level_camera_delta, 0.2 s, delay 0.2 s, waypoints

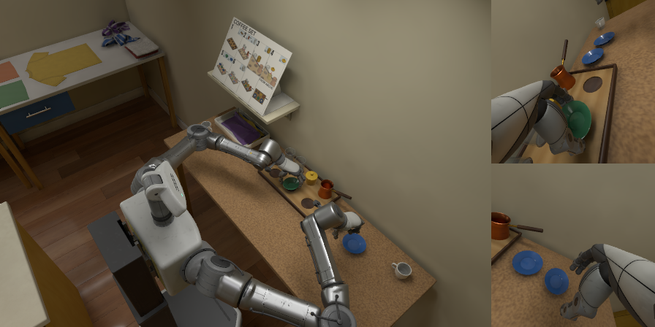R 371 1199 734, 4 100 2, 92 -5 38, 69, tips 12 8 134, 26 93 136, 7 93 135, -11 43 71. L 196 1314 1071, 2 100 -1, -99 2 16, 64, tips 12 -10 134, 26 -92 135, 7 -89 135, -11 -47 60. Base. Camera 1360, -1 74 68, 100 1 0

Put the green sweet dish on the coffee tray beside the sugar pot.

R500500500500500500501t500500500i500499500m500500500r500501499 L500505502502500505486t496488499i500508500m499502500r500501500 B500499500
